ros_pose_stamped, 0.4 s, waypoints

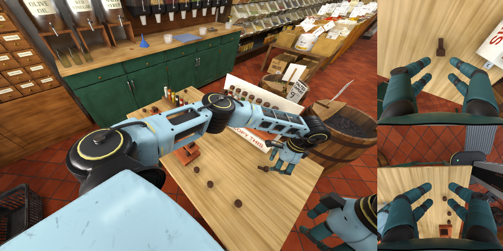R 358 -102 204, 0 0 -100, -100 2 0, 30, tips 19 -23 131, 19 23 131, -19 23 131, -19 -23 131. L 562 28 67, -1 0 -100, 88 47 -1, 34, tips 19 25 131, 19 -25 131, -19 -25 131, -19 25 131. Base. Head 50 47. Camera 106 60 595, 44 53 -73, 77 -64 0
right_pose: {position: {x: 0.3577, y: -0.1021, z: 0.2042}, orientation: {x: 0.702, y: -0.713, z: 0.001, w: 0.000}}
right_gripper: {position: 0.0301}
right_thumb: {thumb_x: 0.0185, thumb_y: -0.0231, thumb_z: 0.1309}
right_index: {index_x: 0.0186, index_y: 0.0232, index_z: 0.1311}
right_middle: {middle_x: -0.0186, middle_y: 0.0230, middle_z: 0.1312}
right_ring: {ring_x: -0.0186, ring_y: -0.0228, ring_z: 0.1310}
left_pose: {position: {x: 0.5615, y: 0.0276, z: 0.0674}, orientation: {x: -0.515, y: -0.857, z: 0.003, w: 0.004}}
left_gripper: {position: 0.0340}
left_thumb: {thumb_x: 0.0186, thumb_y: 0.0252, thumb_z: 0.1311}
left_index: {index_x: 0.0186, index_y: -0.0250, index_z: 0.1309}
left_middle: {middle_x: -0.0186, middle_y: -0.0249, middle_z: 0.1308}
left_ring: {ring_x: -0.0186, ring_y: 0.0246, ring_z: 0.1308}
base: {forward: 0.0000, left: 0.0000, turn_left: 0.000}
head: {pan: 0.877, tilt: 0.815}

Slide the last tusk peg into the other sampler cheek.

right_pose: {position: {x: 0.3578, y: -0.1004, z: 0.2047}, orientation: {x: 0.702, y: -0.713, z: 0.001, w: 0.001}}
right_gripper: {position: 0.0296}
right_thumb: {thumb_x: 0.0185, thumb_y: -0.0229, thumb_z: 0.1309}
right_index: {index_x: 0.0186, index_y: 0.0236, index_z: 0.1313}
right_middle: {middle_x: -0.0186, middle_y: 0.0224, middle_z: 0.1304}
right_ring: {ring_x: -0.0186, ring_y: -0.0224, ring_z: 0.1304}
left_pose: {position: {x: 0.5620, y: 0.0286, z: 0.0177}, orientation: {x: -0.513, y: -0.858, z: -0.001, w: -0.003}}
left_gripper: {position: 0.0343}
left_thumb: {thumb_x: 0.0186, thumb_y: 0.0256, thumb_z: 0.1309}
left_index: {index_x: 0.0186, index_y: -0.0253, index_z: 0.1309}
left_middle: {middle_x: -0.0186, middle_y: -0.0253, middle_z: 0.1309}
left_ring: {ring_x: -0.0186, ring_y: 0.0249, ring_z: 0.1309}
base: {forward: 0.0000, left: -0.0001, turn_left: 0.000}
head: {pan: 0.875, tilt: 0.816}
